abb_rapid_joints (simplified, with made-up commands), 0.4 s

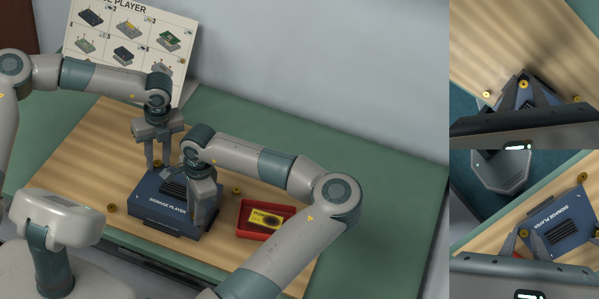R joints 110 28 -99 117 -74 83 -51, 501 -80 894, 0 0 -100, 68 74 0, 34. L joints 113 23 -109 95 -70 79 115, 616 86 892, 0 0 -100, 75 -66 0, 34. Torso joints 542. Base. Camera -455 -482 2214, 65 23 -72, 40 -91 7
T_ROB_R: MoveAbsJ [109.8,28.1,-98.7,116.6,-74.4,83.0,-51.3], v10, fine, tool0;
T_ROB_R: g_MoveTo 34.3;
T_ROB_L: MoveAbsJ [112.6,23.0,-108.7,94.6,-69.9,79.5,114.8], v10, fine, tool0;
T_ROB_L: g_MoveTo 33.8;
Set_torso [542.0];
Set_base [0.0,0.0,0.0];

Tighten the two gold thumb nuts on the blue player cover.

T_ROB_R: MoveAbsJ [106.8,28.4,-95.1,116.5,-75.6,86.0,-90.3], v40, fine, tool0;
T_ROB_L: MoveAbsJ [116.6,21.5,-115.0,94.5,-65.7,74.8,152.6], v80, fine, tool0;
Set_base [-0.1,-0.1,0.0];
